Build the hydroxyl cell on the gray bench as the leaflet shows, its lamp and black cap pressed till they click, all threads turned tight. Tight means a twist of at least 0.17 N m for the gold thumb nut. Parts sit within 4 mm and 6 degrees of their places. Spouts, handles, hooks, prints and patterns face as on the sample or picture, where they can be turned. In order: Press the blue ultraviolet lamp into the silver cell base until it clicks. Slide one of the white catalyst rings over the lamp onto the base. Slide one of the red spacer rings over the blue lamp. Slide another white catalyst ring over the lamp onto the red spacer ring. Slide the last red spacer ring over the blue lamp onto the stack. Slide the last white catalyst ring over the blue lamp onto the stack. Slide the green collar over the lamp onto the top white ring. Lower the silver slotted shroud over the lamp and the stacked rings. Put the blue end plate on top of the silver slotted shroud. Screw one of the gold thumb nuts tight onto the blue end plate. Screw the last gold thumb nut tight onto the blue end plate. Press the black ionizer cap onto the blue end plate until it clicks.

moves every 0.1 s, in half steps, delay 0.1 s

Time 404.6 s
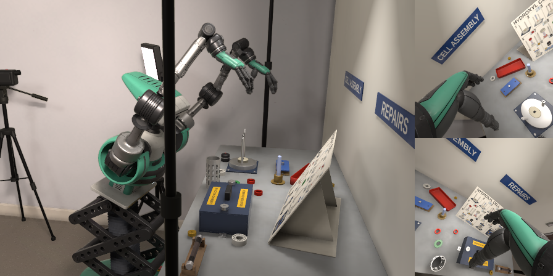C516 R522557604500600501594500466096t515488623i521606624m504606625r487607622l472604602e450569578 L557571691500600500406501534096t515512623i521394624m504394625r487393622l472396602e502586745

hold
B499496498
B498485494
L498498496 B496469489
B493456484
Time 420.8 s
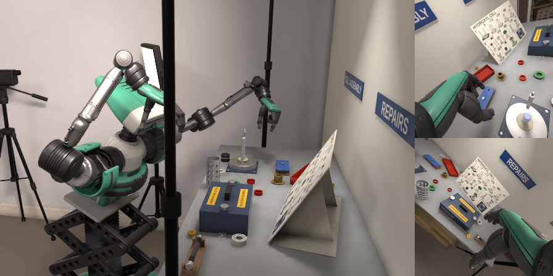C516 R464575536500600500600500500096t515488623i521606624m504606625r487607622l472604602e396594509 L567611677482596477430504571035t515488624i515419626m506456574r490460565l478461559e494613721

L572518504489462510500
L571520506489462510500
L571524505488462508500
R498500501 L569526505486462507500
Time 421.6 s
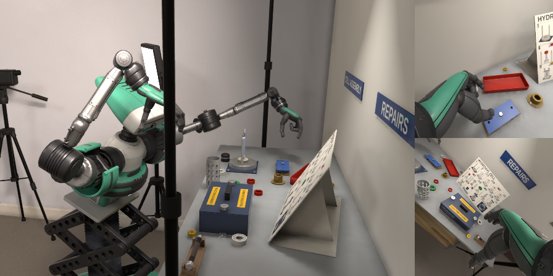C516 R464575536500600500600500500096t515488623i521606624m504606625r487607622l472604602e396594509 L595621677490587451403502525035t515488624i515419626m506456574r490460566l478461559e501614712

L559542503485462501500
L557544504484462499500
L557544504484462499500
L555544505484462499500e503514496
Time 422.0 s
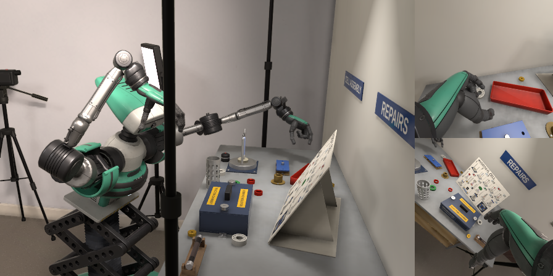C516 R464575536500600500600500500096t515488623i521606624m504606625r487607622l472604602e396594509 L606628677501581442400503502035t515488624i515419626m506456574r490460566l478461559e502618711

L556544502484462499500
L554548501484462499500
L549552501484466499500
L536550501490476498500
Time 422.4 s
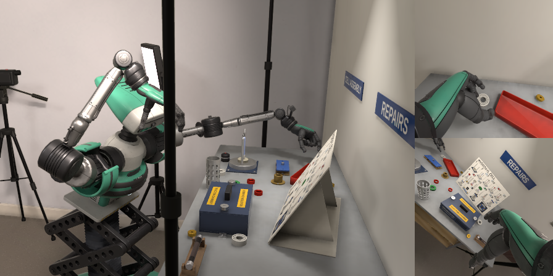C516 R464575536500600500600500500096t515488623i521606624m504606625r487607622l472604602e396594509 L620638678519573435404501473035t515488624i515419626m506456574r490460566l478461559e504622708

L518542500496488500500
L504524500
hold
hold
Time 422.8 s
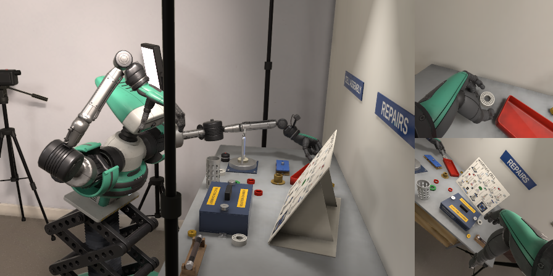C516 R464575536500600500600500500096t515488623i521606624m504606625r487607622l472604602e396594509 L623645678524571434406500465035t515488624i515419626m506456574r490460566l478461559e505624707

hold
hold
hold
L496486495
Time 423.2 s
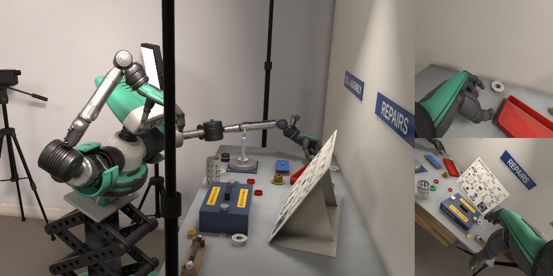C516 R464575536500600500600500500096t515488623i521606624m504606625r487607622l472604602e396594509 L623645678524571434406500465035t515488624i515419626m506456574r490460566l478461559e505624707

L495470489
L491448480
L486434469
L477438451
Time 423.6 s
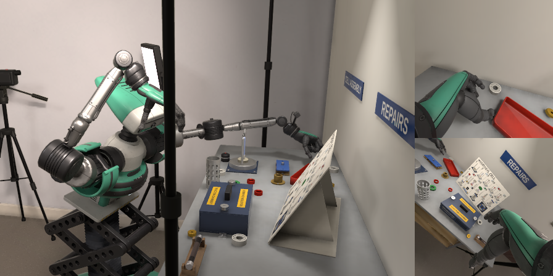C516 R464575536500600500600500500096t515488623i521606624m504606625r487607622l472604602e396594509 L623640676524571434406500465035t515488624i515419626m506456574r490460566l478461559e504622707

L469454435e488478517
L467476425
L468490427
L474498444
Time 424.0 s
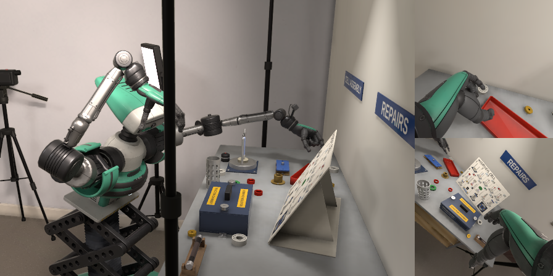C516 R464575536500600500600500500096t515488623i521606624m504606625r487607622l472604602e396594509 L616630662524571434406500465035t515488624i515419626m506456574r490460566l478461559e502618711

L482500462499500498500
L492500482
L497500493
hold
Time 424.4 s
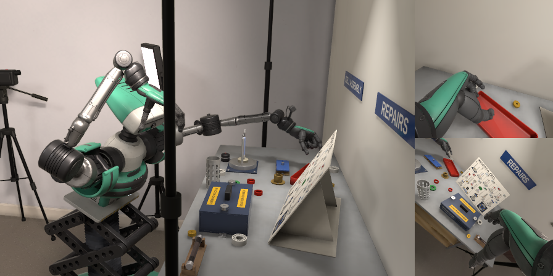C516 R464575536500600500600500501096t515488623i521606624m504606625r487607622l472604602e396594509 L613630655525571434406501465035t515488624i515419626m506456574r490460566l478461559e502618712

hold
hold
B502500502
B507501510
B514502520
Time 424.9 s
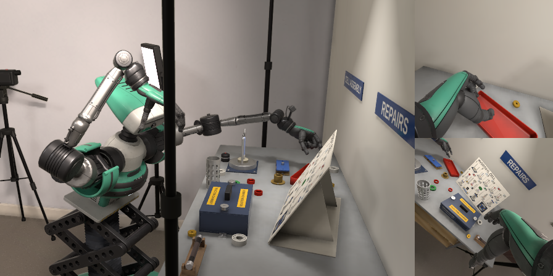C516 R465575536500600500600500501096t515488623i521606624m504606625r487607622l472604602e398594509 L613630656526571434407501464035t515488624i515419626m506456574r490460566l478461559e502618712

B522504531
B528505539
B533505545
B534505547
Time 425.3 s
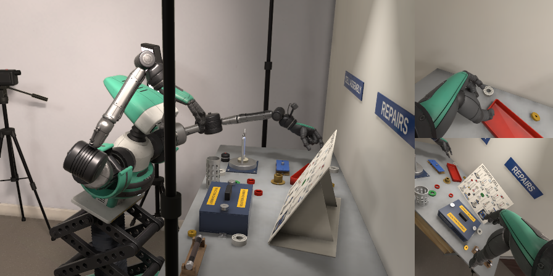C516 R486575542500600500599500512096t515488623i521606624m504606625r487607622l472604602e421594508 L621631677532571437411500455035t515488624i515419626m506456574r490460566l478461559e504618721

B533506546
B531506543
B527505538
B521503530
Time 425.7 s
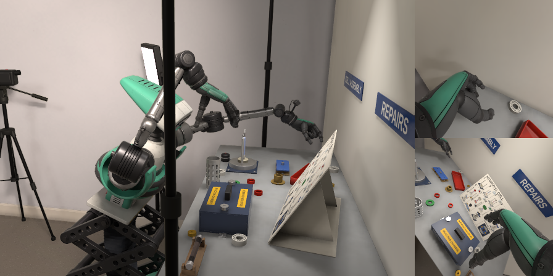C516 R509575551500600500597500524096t515488623i521606624m504606625r487607622l472604602e449594510 L627631702540571441417500444035t515488624i515419626m506456574r490460566l478461559e505618731

B513502519
L495494498500500500500
hold
hold
